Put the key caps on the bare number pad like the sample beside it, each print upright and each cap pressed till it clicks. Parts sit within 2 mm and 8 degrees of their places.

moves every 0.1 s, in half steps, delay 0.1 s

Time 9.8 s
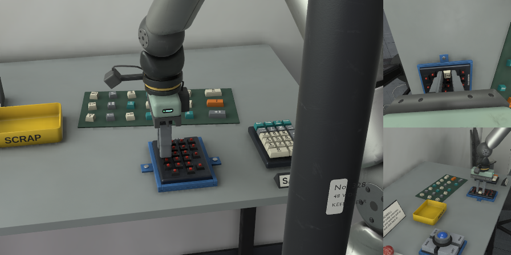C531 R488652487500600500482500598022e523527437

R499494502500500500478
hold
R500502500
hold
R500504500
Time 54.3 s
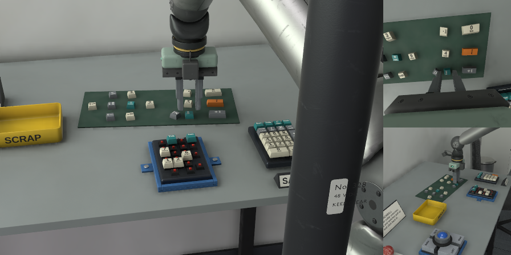C531 R499654532500600500600500506026e518552455

R501526498
R500524500
R500514500
R500516500
R500516500501502498488
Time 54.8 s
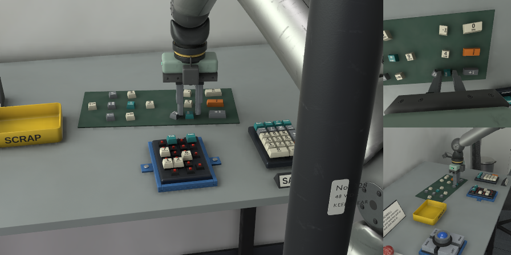C531 R499657531499600500600501507026e518553456

hold
hold
hold
hold
hold
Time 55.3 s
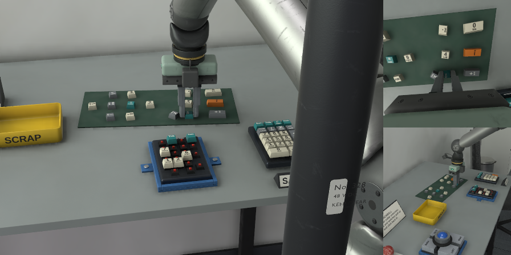C531 R499659532500600501600500506017e518553456

R501492498498502499496
R499480497498510499500
R496464488500528500500
R489454472500550500500e478462463
R487464467500550500500
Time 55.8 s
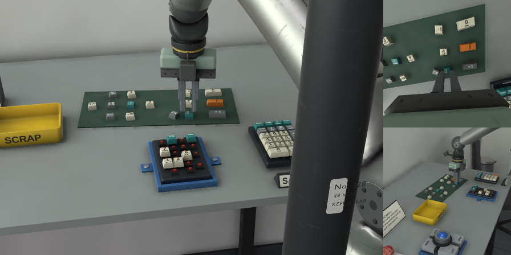C531 R498653530500600500600500490013e517551454

R492486482500528500500
hold
hold
hold
R501500513500498500513
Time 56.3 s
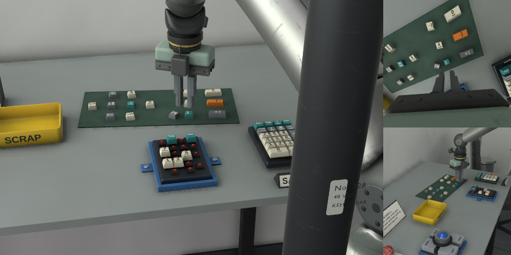C531 R497650526500600500596500472013e514546449

R504500529500494500500
R505502549500490500500
R504502562500486500500
R503504563500484500500
R504510555500486500500
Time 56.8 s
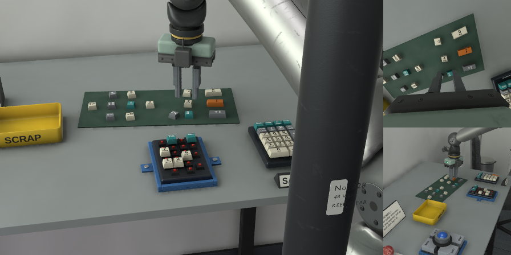C531 R498650538500600500598500480026e516554455

R503520536500490500500
R502528518
R500518506
R499506502
hold
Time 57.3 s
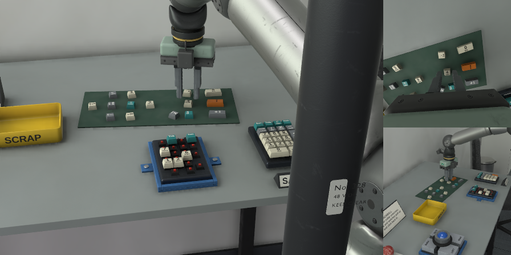C531 R499654545500600500599500486026e519566462

hold
R500514500
R500526500500498500500
R500524500
R500514500
R500506500
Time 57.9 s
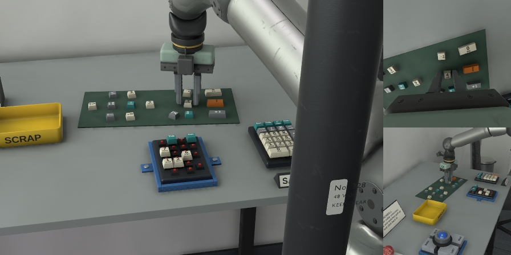C531 R498658545500600500599500487026e519568462

hold
R500500500500500500488
hold
hold
hold
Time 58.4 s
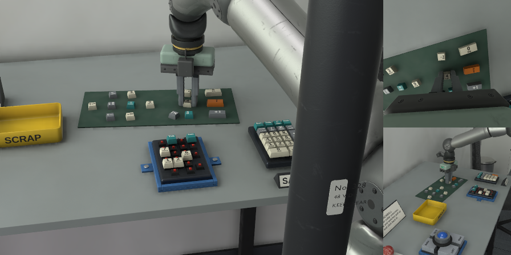C531 R498659545500600500599500487017e519569463

hold
R500500500500500500495
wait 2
R500494500
R501484498
R498474489500498500500
R495466474500494500500
R492462450500490500500
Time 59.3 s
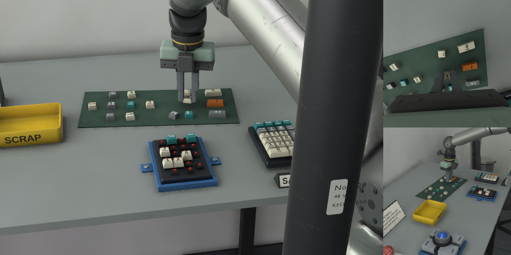C531 R498655543500600500599500488017e519565461

R490464427500486500500
R486474409498486499500
R483486395498484499500
R481494383498482499500
R481498377498484499500
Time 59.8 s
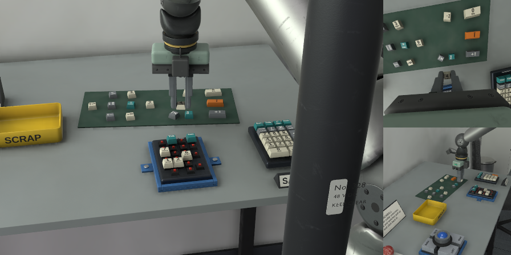C531 R494648520500600500600500502017e516543448

R482500381498484499500e487440433
R482500388498484499500
R485502402498488499500
R489504418498490499500
R492506443498492499500
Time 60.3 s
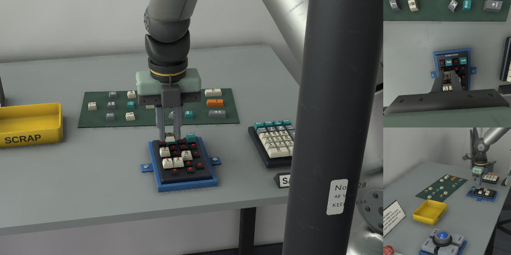C531 R490648489500600499599500516017e514527431

R494506466500496500500
R497510486500498500500
R500512496
R500516500
R500516500
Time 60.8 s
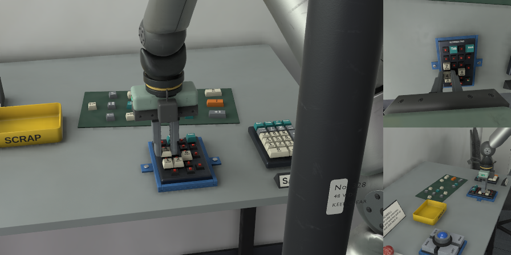C531 R489651483500600499598500519017e513525427

R499512502
R499508502
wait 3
R500504500
R498506499
hold
hold
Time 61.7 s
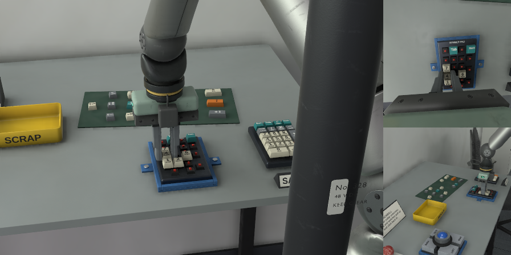C531 R489653483500600500598500519017e512526429

hold
R500500500500500500500
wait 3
R500500500500500500510
R500500500500500500504
hold
hold
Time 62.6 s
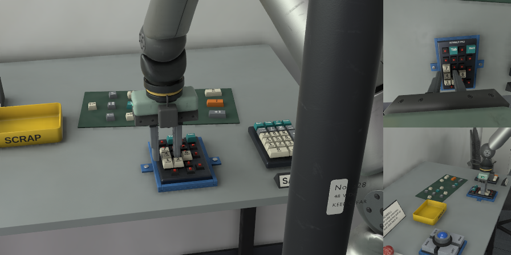C531 R489653483500600500598500519027e512526428

hold
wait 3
R500490500
R498482499
R500486496
R501494496500500500478
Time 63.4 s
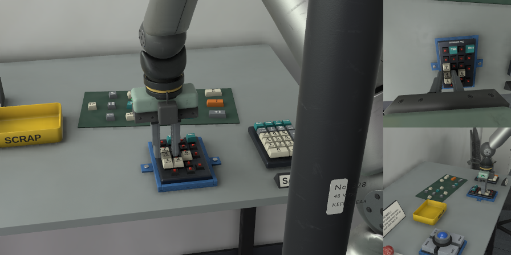C531 R489651483500600500598500519021e513525427

hold
hold
R500504500
R500506500
R500508500
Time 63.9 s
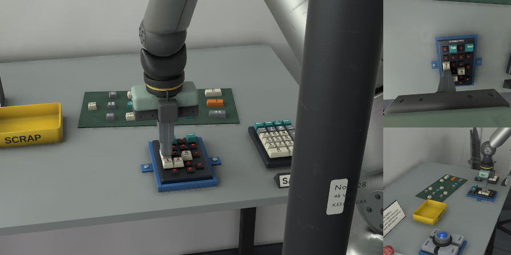C531 R489651482500600500598500519000e513525427

R500510500
R500514500
R501518498
R500518500
hold
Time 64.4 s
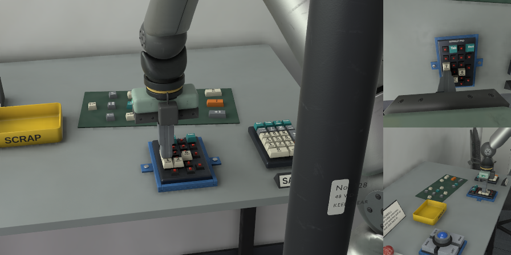C531 R489652482500600500598500519000e513525428

hold
R500514500
R500510500
R499500508
R496492520500500500526
R491486546
R487482572500502500500
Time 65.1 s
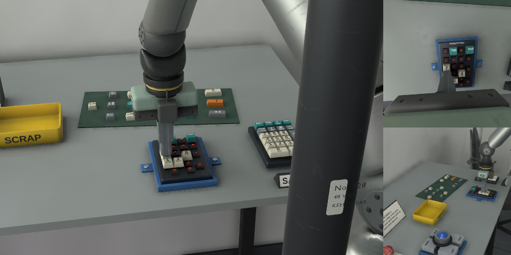C531 R488651484500600500598500519002e513526428

R481488598
R478494616500502500500
R476498628
R476500634502502501500
R477500626
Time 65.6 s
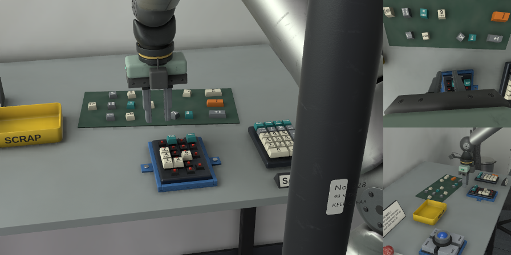C531 R483648512501600499598499518026e511540442

R479502614
R481514593501502503500
R484528573
R491532544
R495528519
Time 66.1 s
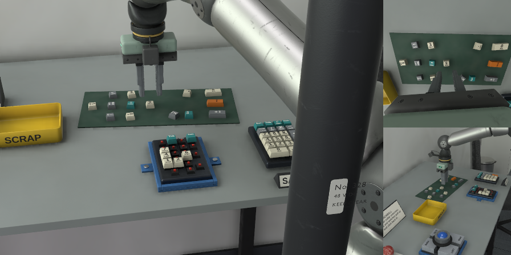C531 R478651540500600499599500516026e512570460

R497514507
hold
R500500500
hold
hold
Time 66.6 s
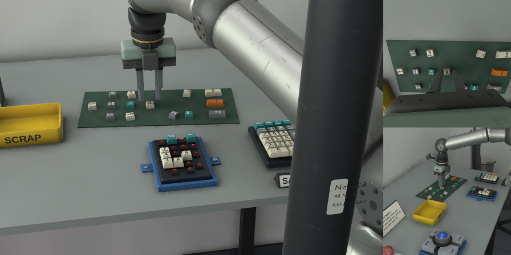C531 R478655543500600500599500516026e513577462

R500510500
R500522500
R500524500
R499516502
R499508502
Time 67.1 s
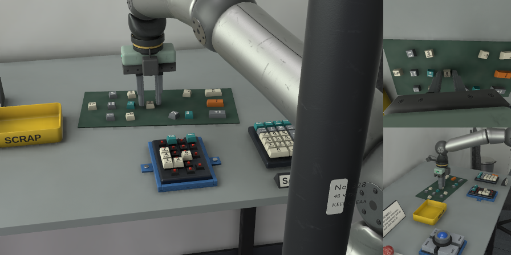C531 R478658543500600500599500516026e513579462

hold
hold
R500500500500500500488
hold
hold
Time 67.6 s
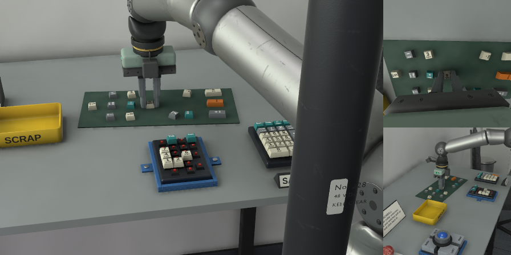C531 R478659543500600500599500516017e513580462

hold
R500500500500500500496
R500500500500500500505
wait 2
R500492500
R501482496
R504468484
R510460469
R521460446
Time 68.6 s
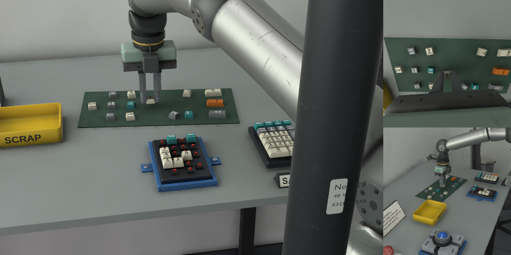C531 R478654541499600500599501516017e512574461

R530468424500498500500e494380444
R535478400e498380435
R541490383
R548498377499498497500
R548502377
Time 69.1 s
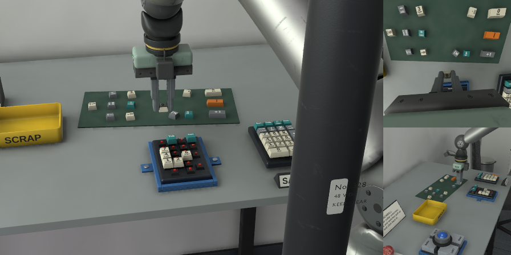C531 R487648516499600501599501517017e513542445

R542504387
R535504404
R525506430498498499500
R517508455
R508512479
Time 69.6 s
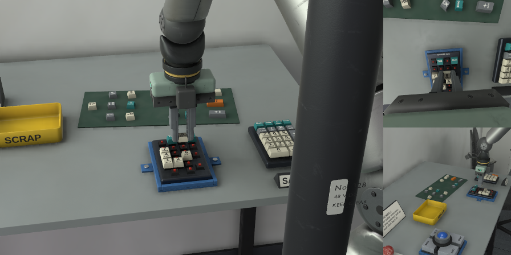C531 R496648491499600501598500519017e518525431

R502514494
R500516500
R500516500
R500512500
R500508500
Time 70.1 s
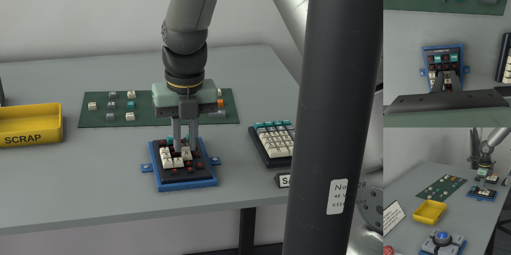C531 R497653489500600500598500519017e517526432

R500504500
hold
hold
R500500500500500500510
R500500500500500500505
hold
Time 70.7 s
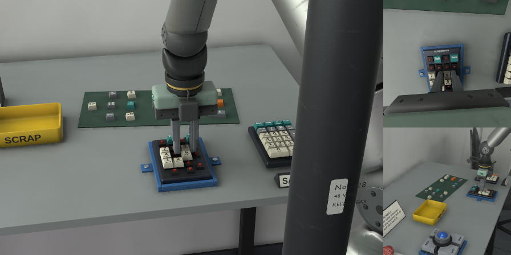C531 R497653489500600500598500519027e517526432

hold
hold
hold
R500490500
R500480500
R500484500
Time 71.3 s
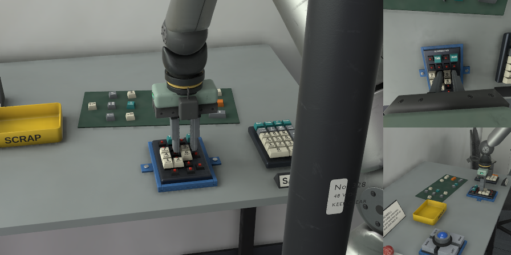C531 R497652489500600501598500519022e517526432

R499494502500500500478
hold
R500500500
R500504500
R500506500
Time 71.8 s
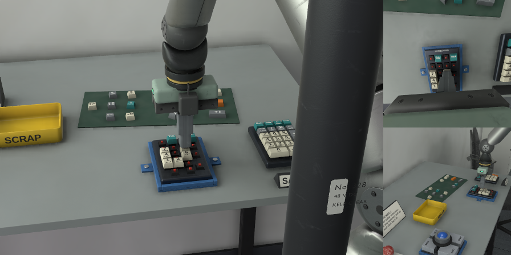C531 R497650489500600501598500519000e518525431

R500508500
R500510500
R500514500
R500518500
R500518500
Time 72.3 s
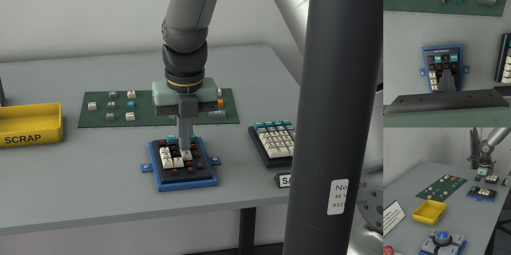C531 R497651489500600501598500519000e517525432

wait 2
R500512500
R500508500
R503498508500504500500
R507488520500506500540
R519482546500508500540
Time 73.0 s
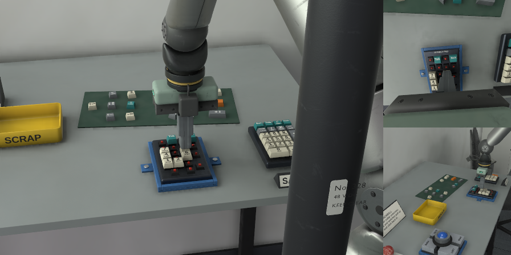C531 R498651490500600500598500517000e517526432

R528482571500510500540
R537490594500512500515
R540496606500512500500
R543500609500512500500
R540502606500512500500
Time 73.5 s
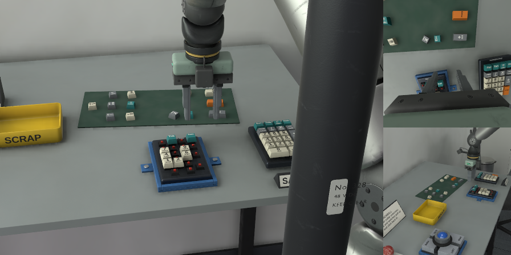C531 R507648513500600500600500507045e521532442

R534512590500510500500e509560553
R527524568500508500500
R514530540
R508530518502502501500
R500518504
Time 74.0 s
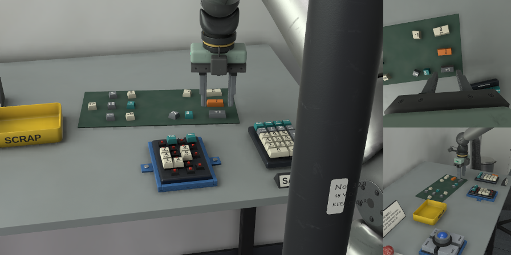C531 R514652532500600499600500500045e524547455

R500506500
R500500500
hold
R500502500
R500512500
R500524500
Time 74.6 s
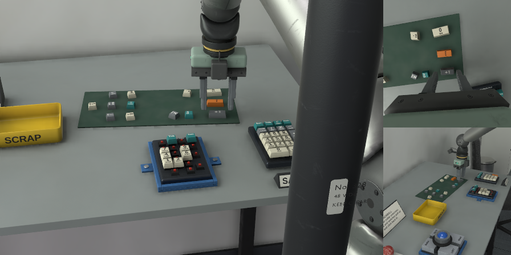C531 R514655532500600500600500499045e524548456

R500522500
R500516500
hold
hold
R500498500500500500488
